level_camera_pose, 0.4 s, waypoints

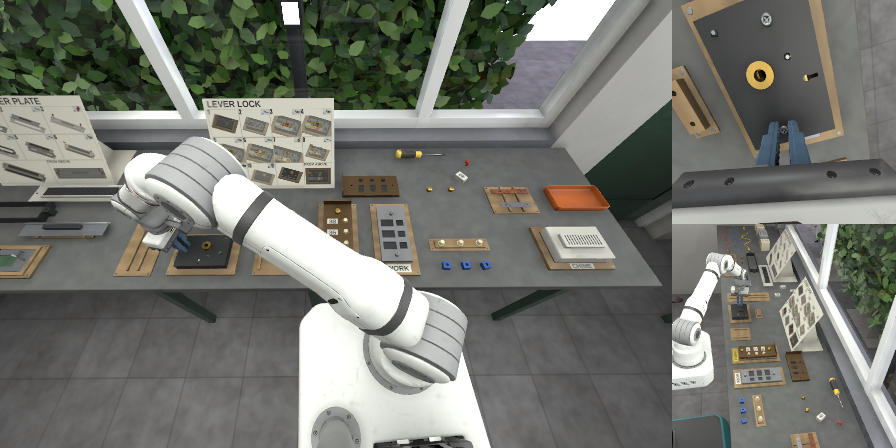R -459 693 367, 0 100 0, -21 0 -98, 10. Base. Camera 742, 0 84 54, 100 0 0
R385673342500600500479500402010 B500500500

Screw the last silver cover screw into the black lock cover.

R385673341500600500477500403020
